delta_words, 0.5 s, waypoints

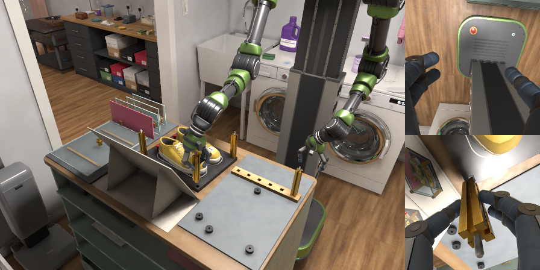R -23 757 931, 6 100 3, 87 -6 49, 21, tips 0 -17 145, 12 15 145, -12 27 146. L 512 921 1142, 1 100 0, -81 0 59, 83, tips 0 51 145, 12 -49 147, -12 -50 146. Base. Camera 1748, 0 55 83, 100 0 0

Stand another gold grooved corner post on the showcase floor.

R right 1 down 14 tipaway 0 close 15t500508497i500490496m500499499 L right 0 tipaway 0 open 1t500500500i500500500m500500500 B500500500
